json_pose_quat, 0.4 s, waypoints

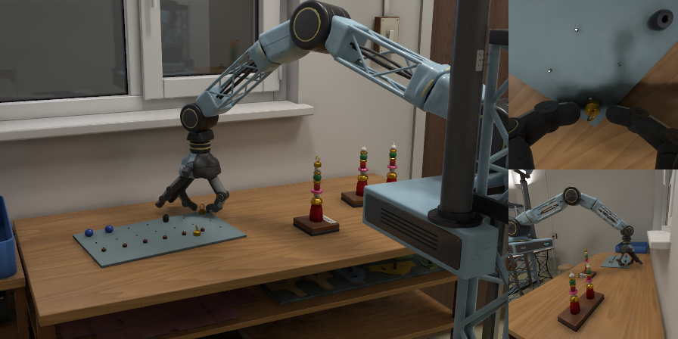R 836 343 19, 0 0 -100, 75 66 0, 30, tips 0 -28 158, 30 124 157, 0 25 160, -30 122 159. Base. Camera -875 940 629, 88 -39 -26, -41 -91 0
{"arm": {"position": [0.836, 0.343, 0.019], "rotation": [0.002, -0.411, -0.912, 0.000], "gripper": 0.030, "thumb": [0.000, -0.028, 0.158], "index": [0.030, 0.124, 0.157], "middle": [0.000, 0.025, 0.160], "ring": [-0.030, 0.122, 0.159]}, "base": [0.000, 0.000, 0.000]}

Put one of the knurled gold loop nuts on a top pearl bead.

{"arm": {"position": [0.836, 0.343, 0.013], "rotation": [0.002, -0.412, -0.911, -0.003], "gripper": 0.028, "thumb": [0.000, -0.026, 0.158], "middle": [0.000, 0.023, 0.160], "ring": [-0.030, 0.125, 0.156]}, "base": [0.000, 0.000, 0.001]}
